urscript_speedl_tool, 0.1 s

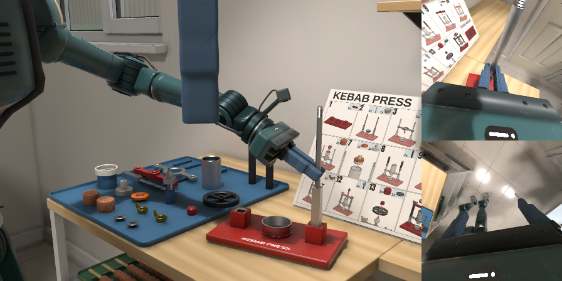R -9 43 327, 0 100 0, 3 0 -100, 110. L 189 269 834, 75 51 -43, -50 1 -86, 9. Base. Camera 425, -1 24 97, 100 2 0

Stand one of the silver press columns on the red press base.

speedl(in_tool([0.000, 0.000, 0.000, 0.00, 0.00, 0.00]), a=5) # right
rq_move(0) # right
speedl(in_tool([-0.044, 0.000, 0.026, 0.00, 0.00, 0.00]), a=5) # left
rq_move(254) # left
set_base([0.000, 0.000, 0.00])
